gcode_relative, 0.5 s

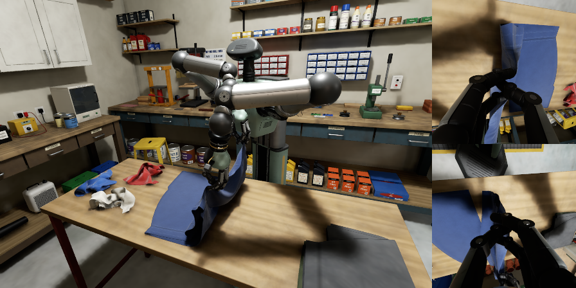R 251 183 1096, -12 17 -98, -53 83 21, 0, tips 0 6 142, 23 -13 140, 0 17 152, -23 -13 140. L 500 329 1032, 9 -15 -98, 52 -84 17, 0, tips 0 -4 140, 23 8 141, 0 -17 149, -23 7 141. Base. Camera 850 921 1463, -49 -79 -37, -84 55 -5

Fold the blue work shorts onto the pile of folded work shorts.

T2 G91 G1 X0.4 Y-0.5 Z0.1
